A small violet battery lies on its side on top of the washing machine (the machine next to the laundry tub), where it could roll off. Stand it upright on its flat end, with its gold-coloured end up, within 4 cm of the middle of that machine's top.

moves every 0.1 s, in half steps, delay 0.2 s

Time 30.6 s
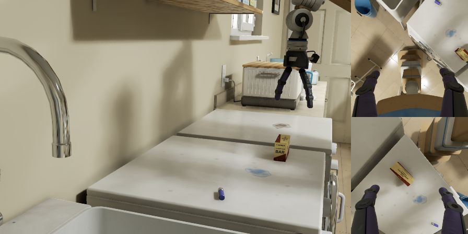C511 R589544556500600500542500409126t500426646i500574647e610447599 L617499464500600500459500591126t500575646i500426647e674427440

R504496499 L504498499
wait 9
R502498499
R497496503499502503500
R491492510497506503500
R482488517495508504500
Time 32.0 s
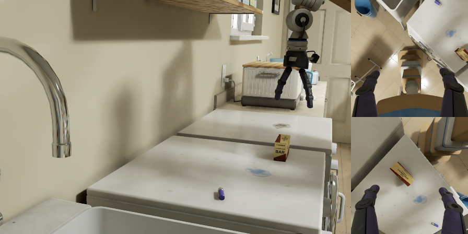C511 R589544556500600500542500409126t500426646i500574647e610447599 L617499464500600500459500591126t500575646i500426647e674427440

R475484521492512507500e520506527
R470482525488514508500e527506535
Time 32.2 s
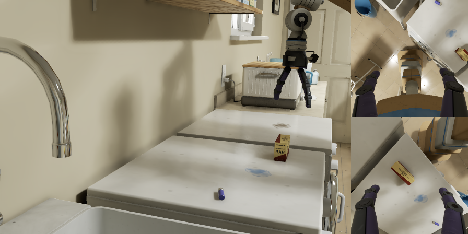C511 R587544557499600499540500408126t500426646i500574647e611447601 L617499464500600500459500591126t500575646i500426647e674427440

R469482532486516509500e529514543
R464484537484518510500e531526549
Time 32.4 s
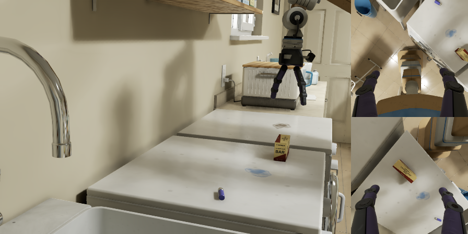C511 R584543560497600496536498407126t500426646i500574647e613448604 L617499464500600500459500591126t500575646i500426647e674427440

R463488540482520510500e532536550
R464494537480520509500e532544550
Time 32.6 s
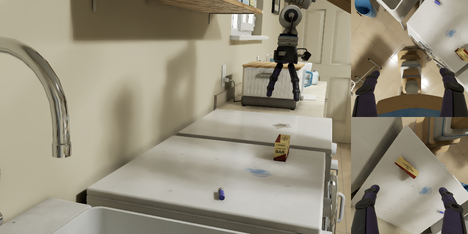C511 R581541563494599491531493405126t500426646i500574647e617449609 L617499464500600500459500591126t500575646i500426647e674427440

R465500535476518510500e531554549
R469510527473516509500e528566545
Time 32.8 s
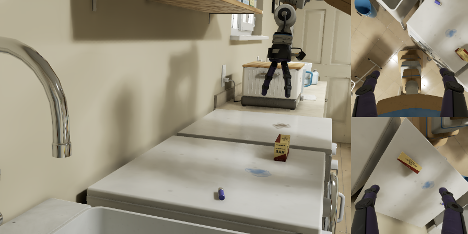C511 R576540567490598485524488404126t500426646i500574647e620453614 L617499464500600500459500591126t500575646i500426647e674427440

R471518514473514507500e519578538
R470528499472508505500e507586527
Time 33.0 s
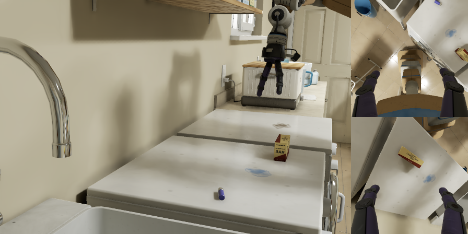C511 R572540571485596477518480404126t500426646i500574647e624459620 L617499464500600500459500591126t500575646i500426647e674427440

R472534480472502503500e494590513
R471538459470498504500e484594503
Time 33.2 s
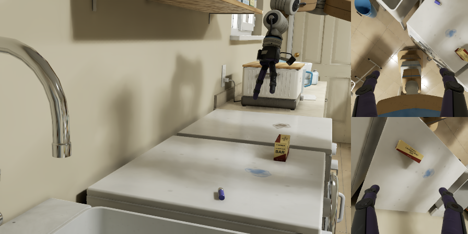C511 R569541572483594470515472405126t500426646i500574647e626467624 L617499464500600500459500591126t500575646i500426647e674427440

R473538438472492505500e472594491
R471534415475484506500e459588472
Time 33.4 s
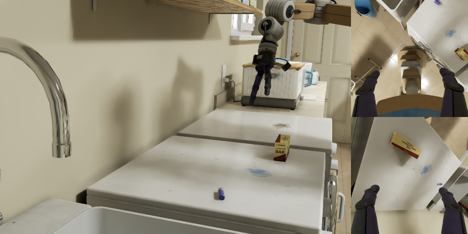C511 R565546571481589458513460409126t500426646i500574647e626476626 L617499464500600500459500591126t500575646i500426647e674427440

R470526392477478508500e442574454
R470516381482472510500e438562441
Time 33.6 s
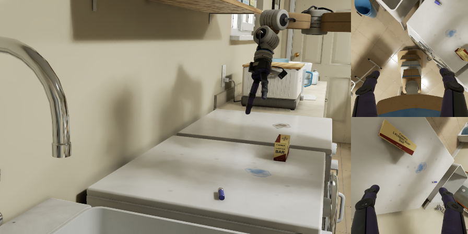C511 R562550565481584449516451414126t500426646i500574647e624486625 L617499464500600500459500591126t500575646i500426647e674427440

R472502374487468513500e434544429
R477492369491466516500e427522421
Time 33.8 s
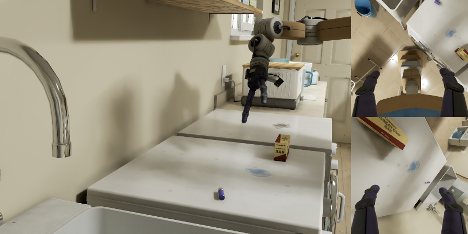C511 R558553553484578440524444421126t500426646i500574647e618494620 L617499464500600500459500591126t500575646i500426647e674427440

R479480370496464520500e429502416
R480470378504462524500e434484410
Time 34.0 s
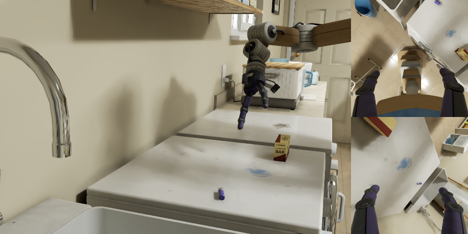C511 R555554540488575434535441427126t500426646i500574647e611499613 L617499464500600500459500591126t500575646i500426647e674427440

R481462386509464527500e437468407
R481454399512466530500e447452412
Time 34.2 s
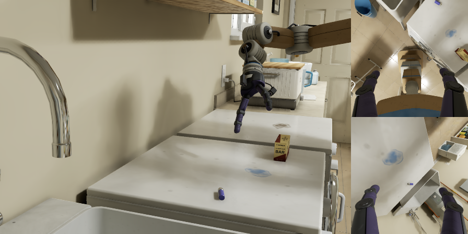C511 R553553527492573432548443434126t500426646i500574647e604500605 L617499464500600500459500591126t500575646i500426647e674427440

R482450415513468532500e460448420
R481448431515472531500e468442424
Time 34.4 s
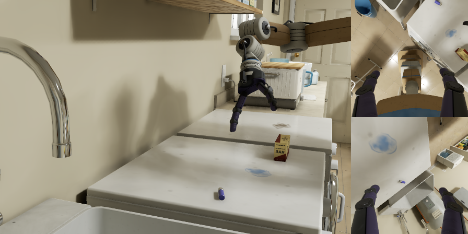C511 R550550515495574433562450440126t500426646i500574647e597496595 L617499464500600500459500591126t500575646i500426647e674427440

R479446444517476530500e476436430
R478444455517480530500e485440437
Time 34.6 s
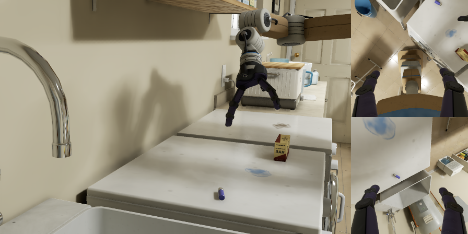C511 R548545505495576436574460446126t500426646i500574647e592491587 L617499463500600500459500591126t500575646i500426647e674427440

R479446463517482530500e492446444
R482452472515486526500e497450453
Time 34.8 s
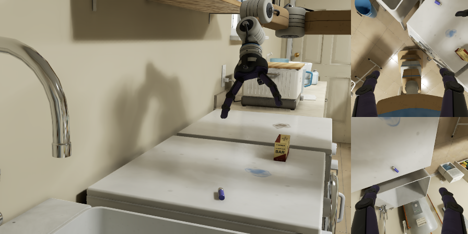C511 R545540499492579439583471452126t500426646i500574647e590484580 L617499464500600500459500591126t500575646i500426647e674427440

R485456480514490523500e500454456
R487460486512494517500e503460465
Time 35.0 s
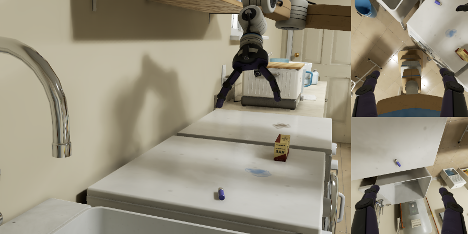C511 R543535495488581443588483456126t500426646i500574647e589478574 L617499464500600500459500591126t500575646i500426647e674427440

R492470490508496512500
R496480495505496509500
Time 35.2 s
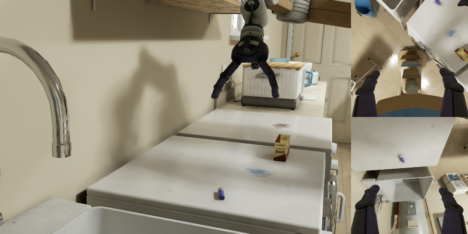C511 R540530493483583447591492459126t500426646i500574647e589474570 L617499464500600500459500591126t500575646i500426647e674427440

R501492497
hold
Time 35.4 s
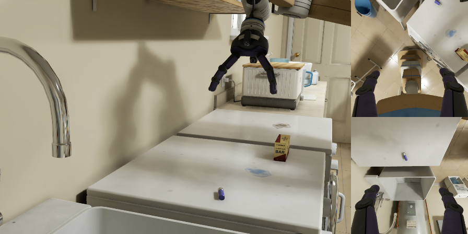C511 R539527492480584449592498461126t500426646i500574647e590470568 L617499464500600500459500591126t500575646i500426647e674427440

hold
hold
